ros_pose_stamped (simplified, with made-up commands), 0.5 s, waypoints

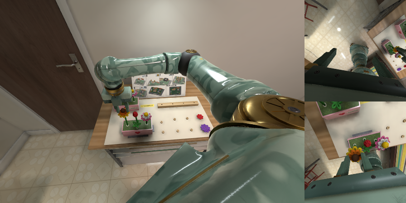R 450 -157 211, 0 -2 -100, -59 -81 1, 34. L 455 190 445, 0 0 -100, 0 -100 0, 110. Base. Camera 116 -52 607, 52 -45 -73, -65 -76 0
right_pose: {position: {x: 0.4504, y: -0.1568, z: 0.2111}, orientation: {x: 0.951, y: -0.310, z: 0.002, w: 0.008}}
right_gripper: {position: 0.0338}
left_pose: {position: {x: 0.4547, y: 0.1898, z: 0.4448}, orientation: {x: -1.000, y: 0.000, z: 0.001, w: 0.000}}
left_gripper: {position: 0.1100}
base: {forward: 0.0000, left: 0.0000, turn_left: 0.000}

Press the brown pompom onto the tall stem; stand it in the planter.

right_pose: {position: {x: 0.4499, y: -0.1554, z: 0.2494}, orientation: {x: 0.951, y: -0.311, z: -0.006, w: 0.004}}
left_pose: {position: {x: 0.4549, y: 0.1900, z: 0.4453}, orientation: {x: -1.000, y: 0.000, z: 0.001, w: -0.001}}
base: {forward: -0.0001, left: -0.0004, turn_left: 0.001}
